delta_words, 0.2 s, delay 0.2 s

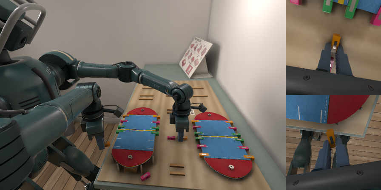R -176 408 429, 1 100 0, 23 0 -97, 11. L 128 475 520, 0 100 0, -12 0 -99, 11. Base. Camera 494, -3 45 89, 100 7 0

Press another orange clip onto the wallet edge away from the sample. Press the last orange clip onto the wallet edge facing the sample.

R right 33 up 19 near 51 cw 35 tipleft 1 close 11 L left 31 up 46 near 2 close 11
